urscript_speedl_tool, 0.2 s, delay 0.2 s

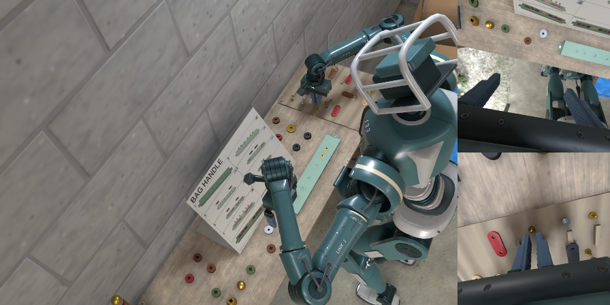R 84 1453 1216, 0 100 0, -84 0 54, 10. L -69 1200 620, 0 100 0, 54 0 84, 110. Base. Camera 1493, -16 81 56, 98 19 0

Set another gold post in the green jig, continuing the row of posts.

speedl(in_tool([0.004, -0.002, 0.060, -0.02, 0.01, 0.00]), a=5) # right
rq_move(231) # right
speedl(in_tool([0.000, 0.000, 0.000, 0.00, 0.00, 0.00]), a=5) # left
rq_move(0) # left
set_base([0.000, 0.000, 0.00])
